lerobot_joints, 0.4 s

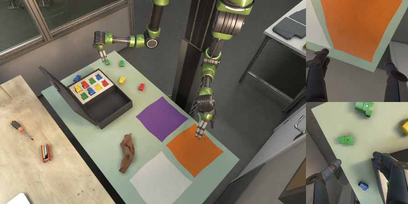R joints 34 1 101 -36 -86 -115, 386 -509 972, 0 1 -100, 21 98 1, 75, tips 0 -47 145, 12 46 147, -12 46 147. L joints 33 -23 124 -28 -107 -33, 281 427 980, 33 34 -88, -94 6 -33, 126, tips 0 75 145, 12 -74 147, -12 -74 147. Torso joints 791. Base. Camera 898 581 2084, -39 -39 -83, -74 67 3
{"right_j1.pos": 34.5, "right_j2.pos": 1.3, "right_j3.pos": 101.1, "right_j4.pos": -36.4, "right_j5.pos": -86.0, "right_j6.pos": -115.0, "right_grip.pos": 60, "right_thumb_x.pos": 0.0, "right_thumb_y.pos": -46.8, "right_thumb_z.pos": 145.2, "right_index_x.pos": 11.5, "right_index_y.pos": 45.7, "right_index_z.pos": 146.6, "right_middle_x.pos": -11.5, "right_middle_y.pos": 45.8, "right_middle_z.pos": 146.7, "left_j1.pos": 33.1, "left_j2.pos": -23.4, "left_j3.pos": 124.0, "left_j4.pos": -27.6, "left_j5.pos": -106.7, "left_j6.pos": -32.5, "left_grip.pos": 100, "left_thumb_x.pos": 0.0, "left_thumb_y.pos": 75.2, "left_thumb_z.pos": 145.4, "left_index_x.pos": 11.5, "left_index_y.pos": -74.1, "left_index_z.pos": 146.5, "left_middle_x.pos": -11.5, "left_middle_y.pos": -74.1, "left_middle_z.pos": 146.5, "t1.pos": 791.2, "forward.pos": 0.0, "left.pos": 0.0, "turn_left.pos": 0.0}

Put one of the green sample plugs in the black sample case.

{"right_j1.pos": 41.9, "right_j2.pos": -0.6, "right_j3.pos": 93.5, "right_j4.pos": -36.2, "right_j5.pos": -74.9, "right_j6.pos": -113.6, "right_grip.pos": 60, "right_thumb_x.pos": 0.0, "right_thumb_y.pos": -47.1, "right_thumb_z.pos": 145.2, "right_index_x.pos": 11.5, "right_index_y.pos": 46.1, "right_index_z.pos": 146.6, "right_middle_x.pos": -11.5, "right_middle_y.pos": 46.4, "right_middle_z.pos": 146.6, "left_j1.pos": 33.0, "left_j2.pos": -23.3, "left_j3.pos": 123.9, "left_j4.pos": -27.6, "left_j5.pos": -106.8, "left_j6.pos": -32.5, "left_grip.pos": 100, "left_thumb_x.pos": 0.0, "left_thumb_y.pos": 75.2, "left_thumb_z.pos": 145.4, "left_index_x.pos": 11.5, "left_index_y.pos": -74.1, "left_index_z.pos": 146.5, "left_middle_x.pos": -11.5, "left_middle_y.pos": -74.1, "left_middle_z.pos": 146.5, "t1.pos": 791.2, "forward.pos": -0.1, "left.pos": 0.2, "turn_left.pos": 0.0}
